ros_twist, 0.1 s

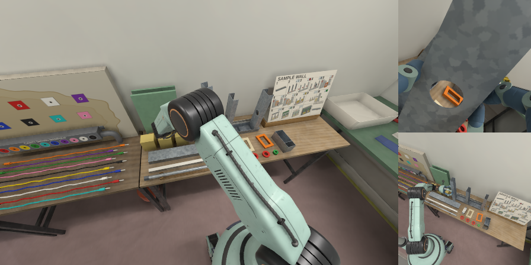R 555 32 272, 25 -97 -3, -94 -25 21, 50, tips 0 -52 146, 10 21 140, -10 21 140. Base. Head -12 50. Camera 45 195 759, 63 -13 -77, -21 -98 0

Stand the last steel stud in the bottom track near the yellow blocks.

twist: {linear: {x: 0.130, y: 0.127, z: -0.133}, angular: {x: 0.20, y: -0.44, z: -0.32}}
gripper: {position: 0.035}
thumb: {thumb_x: 0.000, thumb_y: 0.000, thumb_z: 0.000}
index: {index_x: 0.000, index_y: 0.000, index_z: 0.000}
middle: {middle_x: 0.000, middle_y: 0.000, middle_z: 0.000}
cmd_vel: {linear: {x: 0.000, y: 0.000}, angular: {z: 0.00}}
head: {pan: 0.00, tilt: 0.00}
